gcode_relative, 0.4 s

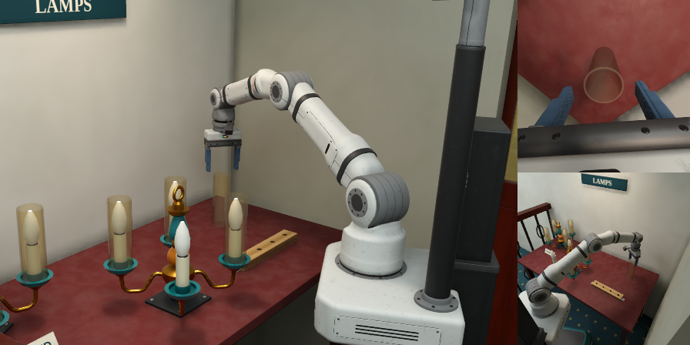R 545 -531 199, 0 0 -100, 87 50 0, 82. Camera 92 1384 809, 16 -94 -30, -98 -18 4

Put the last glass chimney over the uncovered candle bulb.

G91 G1 X-0.3 Y-0.8 Z-36.8
